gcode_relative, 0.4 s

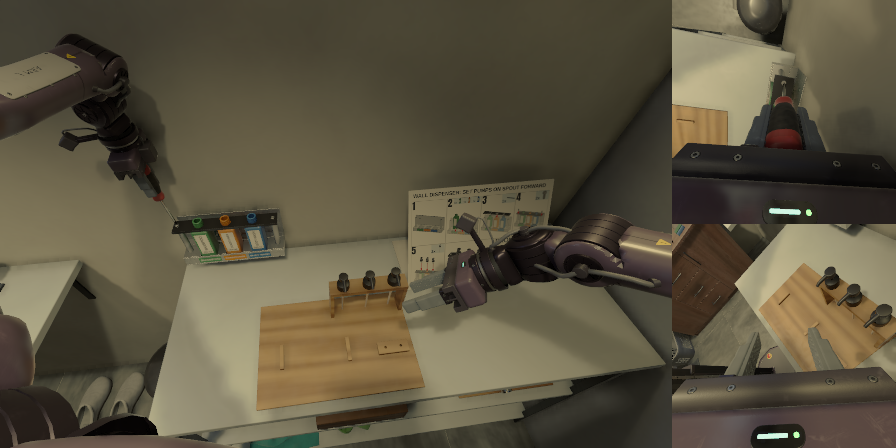R 448 -35 307, -16 73 -67, 91 -16 -38, 56. L 543 589 346, 7 3 -100, 87 48 7, 29. Base. Head 16 47. Camera 134 25 810, 65 19 -73, 28 -96 0

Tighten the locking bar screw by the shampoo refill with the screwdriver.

T1 G91 G1 X-0.3 Y-0.2 Z0.1
T2 G91 G1 X-1.3 Y-1.8 Z0.9 A-3.9 B0.3 C49.2 S0.0
